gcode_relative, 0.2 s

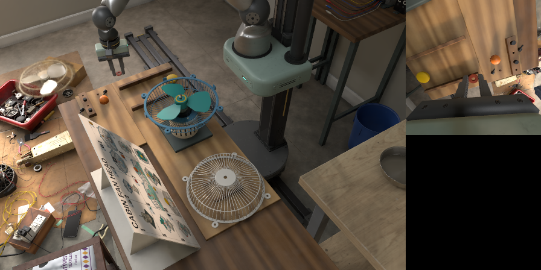R 580 -84 951, 1 0 -100, 98 -21 1, 23. Base. Camera 744 1024 1797, -27 -60 -76, -89 45 -4

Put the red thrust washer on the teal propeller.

G91 G1 X-15.7 Y36.3 Z20.2 A0.0 B0.0 C0.0 S0.0
